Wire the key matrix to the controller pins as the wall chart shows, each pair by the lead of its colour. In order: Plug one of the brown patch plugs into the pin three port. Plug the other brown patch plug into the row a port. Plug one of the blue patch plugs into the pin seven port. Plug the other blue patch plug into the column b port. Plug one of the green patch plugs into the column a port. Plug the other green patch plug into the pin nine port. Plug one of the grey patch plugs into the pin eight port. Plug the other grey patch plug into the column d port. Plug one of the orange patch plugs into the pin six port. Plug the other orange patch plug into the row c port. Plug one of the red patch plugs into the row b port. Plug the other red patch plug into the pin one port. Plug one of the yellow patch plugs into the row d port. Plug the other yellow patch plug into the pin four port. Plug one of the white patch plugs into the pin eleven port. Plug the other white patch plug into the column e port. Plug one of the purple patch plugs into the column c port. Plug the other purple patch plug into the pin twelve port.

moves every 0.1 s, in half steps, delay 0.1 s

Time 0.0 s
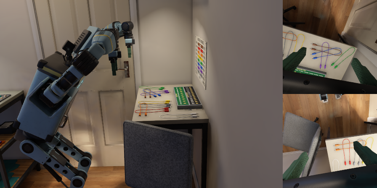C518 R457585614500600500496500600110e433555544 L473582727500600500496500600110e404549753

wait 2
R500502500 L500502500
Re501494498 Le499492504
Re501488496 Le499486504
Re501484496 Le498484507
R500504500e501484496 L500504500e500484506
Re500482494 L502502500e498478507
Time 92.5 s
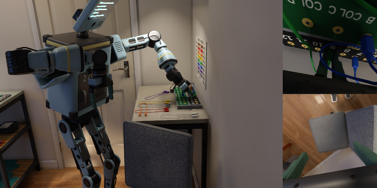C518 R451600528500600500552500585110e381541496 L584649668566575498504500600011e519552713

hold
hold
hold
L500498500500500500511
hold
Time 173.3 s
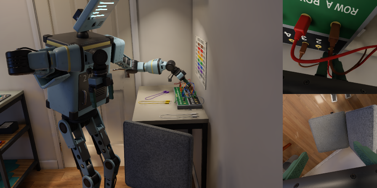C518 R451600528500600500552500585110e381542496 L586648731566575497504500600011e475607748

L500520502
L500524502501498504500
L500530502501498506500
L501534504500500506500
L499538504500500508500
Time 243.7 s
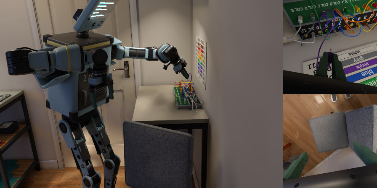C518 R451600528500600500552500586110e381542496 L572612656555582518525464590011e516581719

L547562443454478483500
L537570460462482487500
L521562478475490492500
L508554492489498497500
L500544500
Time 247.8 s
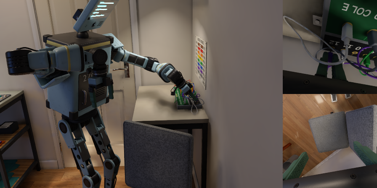C518 R451600528500600500552500586110e381541496 L582646641565576497504500600011e513598713

L490502492
L502500501
L516498513
L515498511
hold
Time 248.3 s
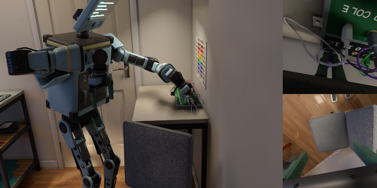C518 R451600528500600500552500585110e381541496 L582646642565576497504500600011e512598713

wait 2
L500498502
L500496502
hold
L500502500
L500508500
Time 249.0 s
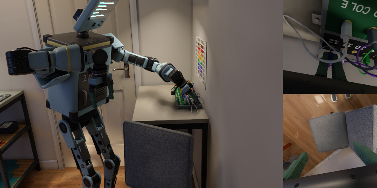C518 R451600528500600500552500585110e381541496 L582645642565576497504500600011e512598713

L500512500
L500512500
L500512500
hold
hold
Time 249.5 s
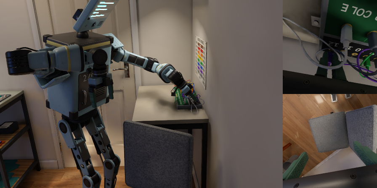C518 R451600528500600500552500586110e381541496 L582647642565576497504500600011e512599713

hold
L500516502
L500524502
L500530502501498504500
L500532502501498506500
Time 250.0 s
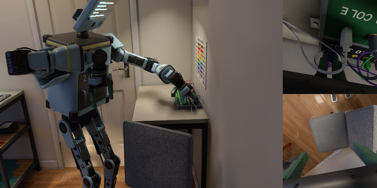C518 R451600528500600500552500586110e381541496 L582648642566575497504500600011e512599713

L500540502500500508500
L500544502e501504496
L499538502502500508500
hold
L500528502502500508500
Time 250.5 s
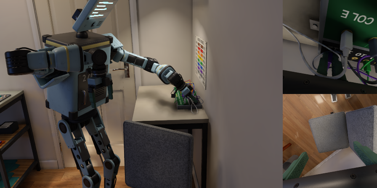C518 R451600528500600500552500586110e381542496 L582650642565576497503501600011e512599712

L500518502501500506500
L500506500503500503500
L500496500502500501500
hold
hold
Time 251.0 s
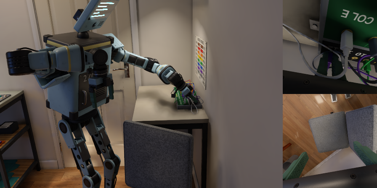C518 R452600528500600500552500585110e381542496 L582650642565576498503500600011e512599712

hold
L500498500
hold
hold
L500500500500500500500
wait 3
L500500500500500500511
hold
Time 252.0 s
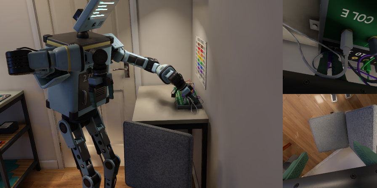C518 R451600528500600500552500585110e381541496 L582650642564576498503500600011e512599712

hold
hold
hold
L498502500
hold
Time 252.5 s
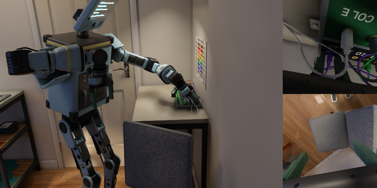C518 R451600528500600500552500585110e381541496 L582649642564576498503500600022e512599712

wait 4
L500502500500500498500
hold
hold
hold
L490484502
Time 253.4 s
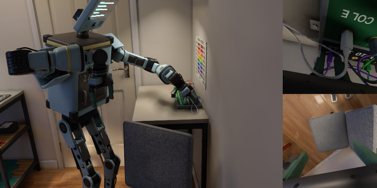C518 R451600528500600500552500586110e381542496 L582650642565576498503500600022e512599712

L478464503
L467442508500500502500
L458428515501500506500
L452418531501500510500
L446418547499500513500
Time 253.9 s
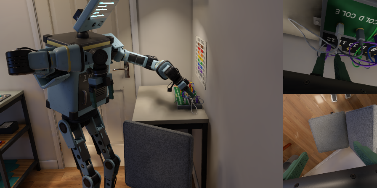C518 R451600528500600500552500586110e381541496 L575638644564577498503500600022e512595717

L442428564500500516500
L441440577502500518540e474436575
L440458587503500520540
L439472592501500520540
L442486587501500520527
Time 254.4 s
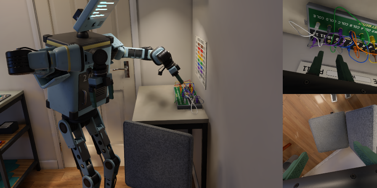C518 R451600528500600500552500586110e381541496 L560620662552585498504500600039e505579736

L447490575501500520500
L460486553500500516500
L477476533499500513500
L491484515
hold
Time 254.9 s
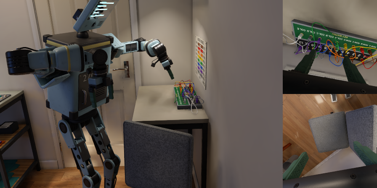C518 R451600528500600500552500585110e381541496 L547615679538592498504500600066e493565750

hold
L500500500
hold
hold
hold
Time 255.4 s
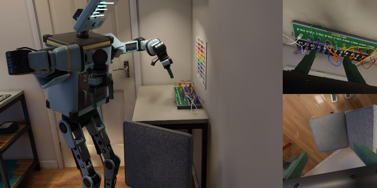C518 R451600528500600500552500585110e381541496 L547615680537593498504500600066e493564750

hold
hold
hold
hold
hold
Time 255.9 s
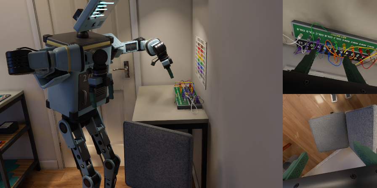C518 R451600528500600500552500586110e381541496 L547615680537593498504500600066e493564750

done
